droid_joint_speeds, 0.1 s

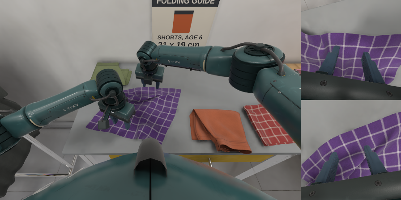R joints 82 2 -103 57 -104 69 -107, 593 -3 842, 26 -5 -96, -22 -98 -1, 51. L joints 49 32 -65 111 -122 102 42, 391 109 838, 1 0 -100, 43 90 1, 45. Torso joints 388. Base. Head 0 50. Camera 106 0 1312, 64 0 -77, 0 -100 0

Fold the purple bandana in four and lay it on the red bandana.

[-0.02, -0.11, -0.02, -0.20, -0.01, -0.11, -0.54, 0.53, 0.13, 0.01, -0.21, 0.03, 0.11, -0.11, 0.56, 0.59, 0.001, 0.000, 0.000, 0.00, 0.00, 0.00]
